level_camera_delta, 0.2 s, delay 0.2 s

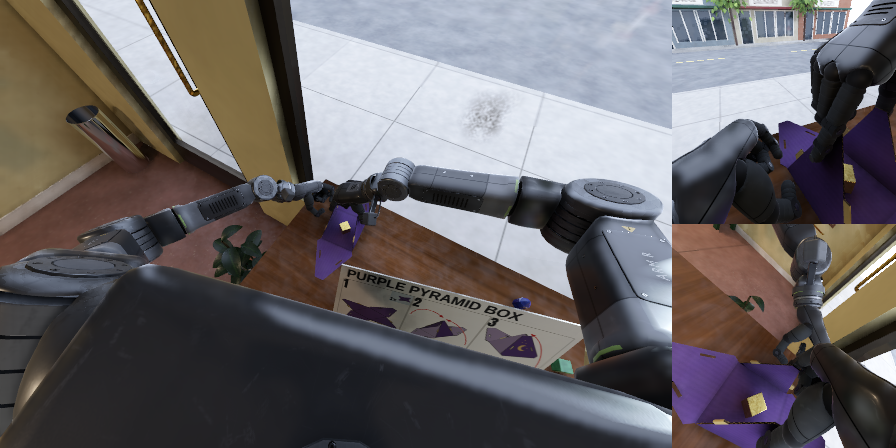R 30 569 344, 0 100 0, -90 0 44, 61, tips 15 -6 124, 15 96 127, 7 44 74, -10 40 66, -21 39 59. L -25 620 399, 55 79 -26, -59 16 -79, 17, tips 17 -25 107, 17 -70 108, 6 -44 74, -10 -40 66, -21 -39 60. Base. Head 15 61. Camera 664, 0 88 48, 100 0 0

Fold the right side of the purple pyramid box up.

R501499499500500500474t500523500i500485499m500500500r500500500l500500500 L511498536527521507512t499508499i499492500m500500500r500500500l500500500 B500500500
